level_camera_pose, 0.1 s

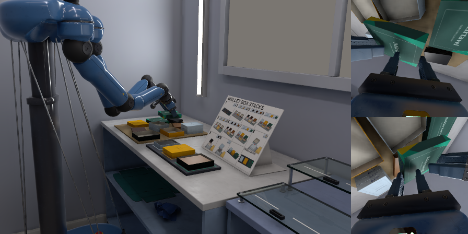R -13 396 1949, 28 71 65, -50 -47 73, 34. L -46 393 2043, 59 80 -12, -20 29 93, 52. Base. Camera 513, 0 21 98, 100 -1 0
R497599737528571565450453573034 L488598761559580488480529593052 B500500500

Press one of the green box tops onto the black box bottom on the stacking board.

R496599738527570566450452572032 L489598760560579487481530593051 B501492491
